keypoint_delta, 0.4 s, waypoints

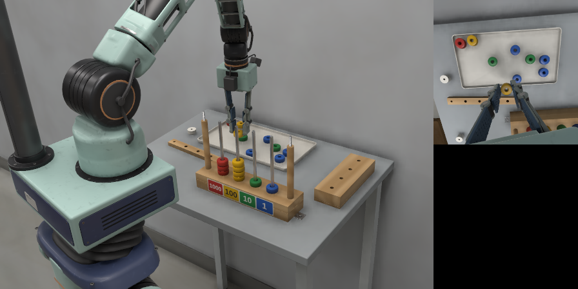R 17 693 1342, 0 100 0, 89 0 -46, 28. Base. Camera 781, -3 49 87, 100 7 0

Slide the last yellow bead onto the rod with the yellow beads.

R499451451516499511482499488 B500500500
